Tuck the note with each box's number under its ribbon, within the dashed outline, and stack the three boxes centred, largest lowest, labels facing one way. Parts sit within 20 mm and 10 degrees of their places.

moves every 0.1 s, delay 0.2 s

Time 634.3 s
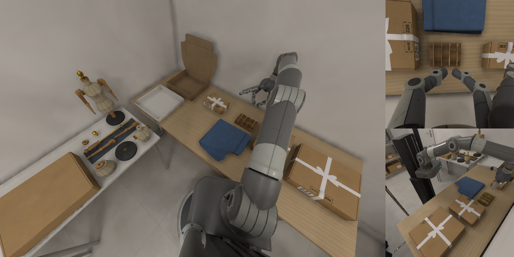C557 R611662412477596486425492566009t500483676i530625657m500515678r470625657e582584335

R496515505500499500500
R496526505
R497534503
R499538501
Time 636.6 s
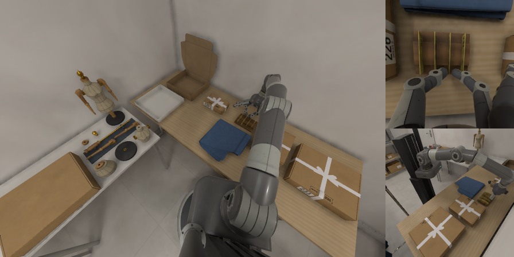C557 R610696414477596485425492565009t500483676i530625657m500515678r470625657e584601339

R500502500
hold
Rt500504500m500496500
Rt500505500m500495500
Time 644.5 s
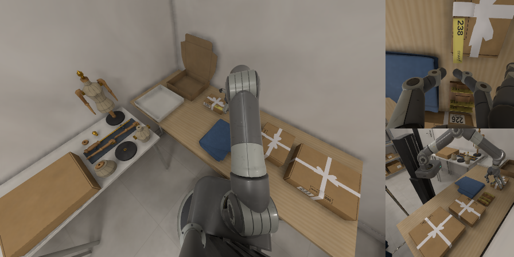C557 R565687417496600495563507577014t500480676i530624657m500518678r470624657e541572338

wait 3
R491499504
R482499509
R476501513
R475503514
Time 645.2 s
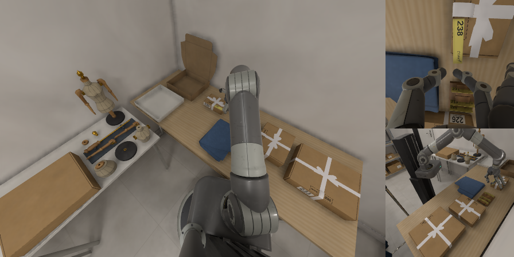C557 R564687418496600495564507577014t500480676i530624657m500518678r470624657e540572338

R474503514
R474503514
R478503513
R482504510
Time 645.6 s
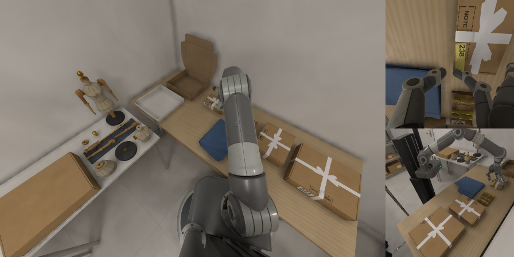C557 R553688424496600495564507577014t500480676i530624657m500518678r470624657e535577340

R489505506
R497507502
R502504503
R505500504
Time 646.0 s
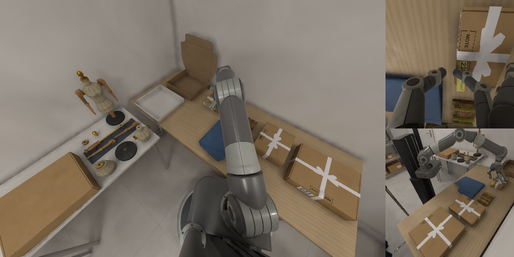C557 R545690428496600494563507577014t500480676i530624657m500518678r470624657e533582342

R505496500
R507492495
R516492489e502486495
R526495484e506485495
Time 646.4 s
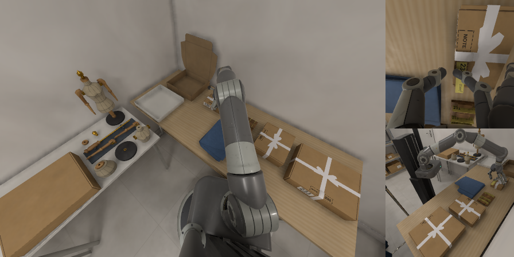C557 R546690429496600495564507577014t500480676i530624657m500517678r470624657e534583342

R530497482
R530497482
R525498484
R519499488
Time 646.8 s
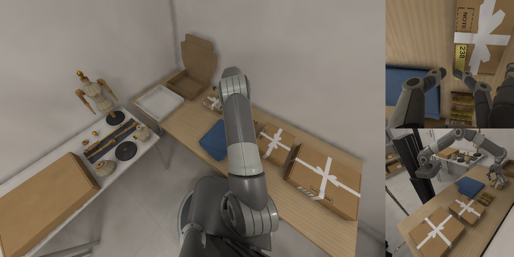C557 R556688423496600495564507577014t500480676i530624657m500517678r470624657e536576340

R511499494
hold
hold
hold
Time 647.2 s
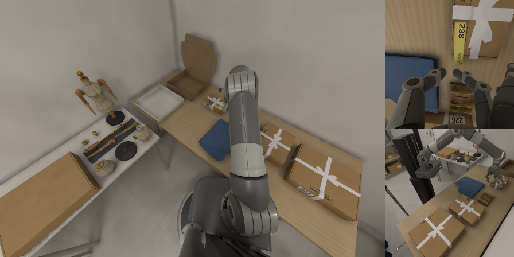C557 R565687418495600495564507577014t500480676i530624657m500517678r470624657e540572338

hold
hold
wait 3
R491496497499499503500
R480491493497499506500
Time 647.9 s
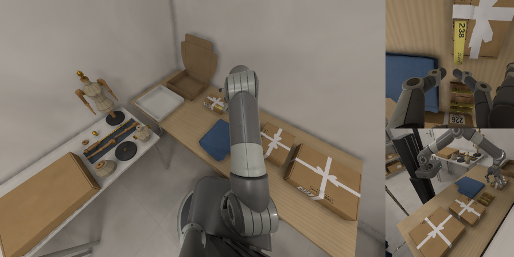C557 R565687418496600495564507577014t500480676i530624657m500517678r470624657e540572338

R471487490496500509500
R464486487495499511500
R461488486494499512500
R461492486494499512500
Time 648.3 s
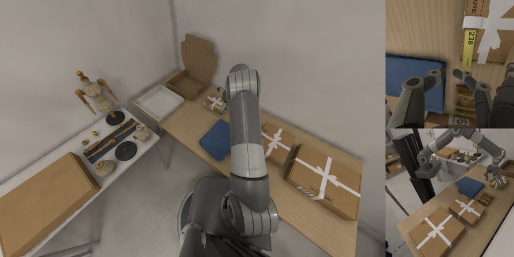C557 R557684415488599491562515577014t500480676i530624657m500517678r470624657e540570337

R468497489495499510500
R478501492497500508500
R488507496
R496511498499500502500
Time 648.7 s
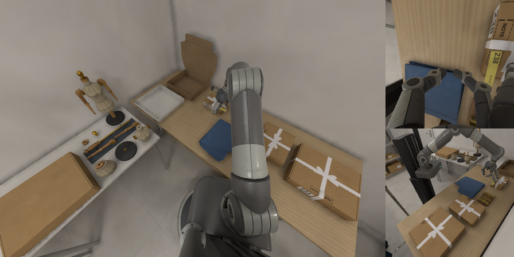C557 R540680409472595483557530576014t500480676i530624657m500517678r470624657e540568336

R499512500
R500509501
R496504504503500503500
R490500507505500506500
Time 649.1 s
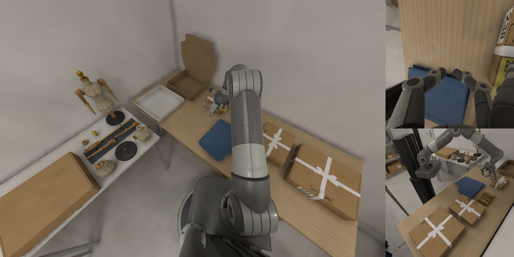C557 R537684407468593482556534576014t500480676i530624657m500517678r470624657e541570337

R487499509506500507500
R487499509506500508500
R488499509506500508500
R488499509506500508500
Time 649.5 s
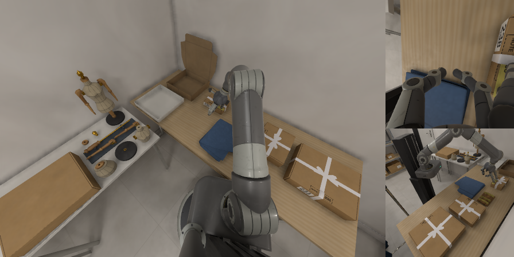C557 R533684411462592488553533578014t500480676i530624657m500517678r470625656e543570337

R487499509505500508500
R489498507504500507500r500499501
R495495504503500504500
R499491501
